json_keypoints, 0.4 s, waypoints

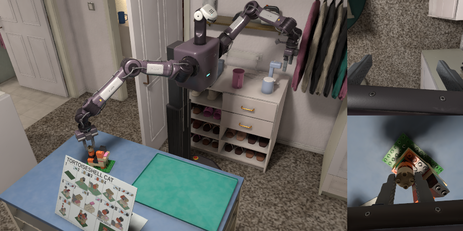R -230 -718 978, 0 0 -100, 38 92 0, 31. L 491 322 1228, 0 0 -100, 0 100 0, 110. Base. Camera 883 -1459 2036, -48 67 -57, 82 57 -3
{"right": {"points": [-230.5, -718.2, 1098.1, -239.9, -741.6, 978.0, -220.5, -694.6, 978.1]}, "left": {"points": [491.2, 322.2, 1347.9, 491.3, 386.9, 1227.7, 491.1, 256.9, 1228.0]}, "base": [0.0, 0.0, 0.000]}

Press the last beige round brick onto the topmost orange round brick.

{"right": {"points": [-230.0, -718.0, 1090.1, -234.0, -727.3, 970.1, -226.3, -708.8, 970.1]}, "left": {"points": [491.2, 322.4, 1347.6, 491.0, 387.3, 1227.5, 491.1, 257.3, 1227.6]}, "base": [-0.1, 0.0, 0.000]}
